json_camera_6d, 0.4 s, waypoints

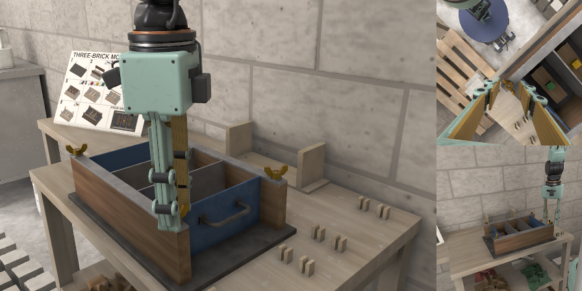R -68 94 601, 2 93 35, 19 -35 92, 48. Base. Camera 448, -2 -94 -35
{"arm": {"position": [-0.068, 0.094, 0.601], "rotation": [-0.982, -0.045, 0.181, 0.185, -0.353, 0.917], "gripper": 0.048}, "base": [0.000, 0.000, 0.000]}

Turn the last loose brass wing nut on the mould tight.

{"arm": {"position": [-0.067, 0.094, 0.600], "rotation": [-0.982, -0.047, 0.181, 0.186, -0.352, 0.917], "gripper": 0.008}, "base": [0.000, 0.000, 0.000]}
